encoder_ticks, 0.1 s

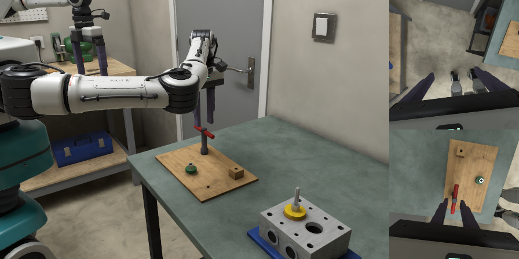R joints 83 46 -71 79 82 -102 142, 540 -317 129, 0 0 -100, -94 35 0, 38. L joints 124 27 -103 96 120 -90 65, 429 101 254, 0 0 -100, 0 -100 0, 128. Torso joints 372. Camera -224 -902 535, 70 58 -41, 62 -78 -3
2992,2572,1238,2943,2985,883,3660,38,3460,2360,871,3143,3413,1022,2792,128,372

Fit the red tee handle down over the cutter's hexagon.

2982,2573,1237,2945,2981,892,3658,38,3459,2360,871,3142,3413,1022,2791,128,372
